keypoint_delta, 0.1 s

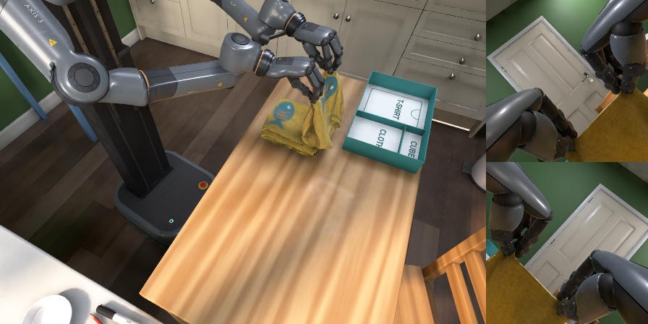R 175 513 605, 57 80 -20, 79 -60 -16, 0, tips 16 37 124, 24 51 125, 6 51 125, -13 47 121. L 232 514 708, 50 80 -33, -59 60 55, 0, tips 14 -39 123, 24 -51 125, 6 -54 125, -13 -48 121. Base. Camera 1541, -1 80 60, 100 1 0

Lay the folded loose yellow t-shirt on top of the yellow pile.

R490511505500501500500501500t504532486i498481491m500490495r500500500 L490510504500502502500502502t507471486i498520491m500510495r500500500 B500500500
